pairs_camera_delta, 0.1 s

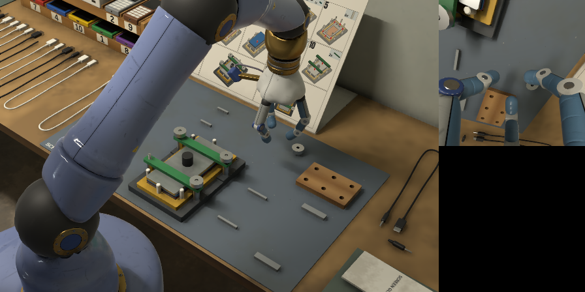R 113 -31 1243, -2 76 65, 72 -44 54, 37, tips 0 -27 146, 23 13 146, -23 13 147. Base. Camera 865, 2 -76 -65

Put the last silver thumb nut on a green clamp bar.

position x=+23 y=-3 z=+14 rotation rx=+1.0 ry=-19.2 rz=-16.7 grip=+1 thumb thumb_x=+0 thumb_y=+0 thumb_z=+0 index index_x=+0 index_y=-1 index_z=+0 middle middle_x=+0 middle_y=+0 middle_z=+0 | base forward=+0 left=+0 turn_left=+0.0
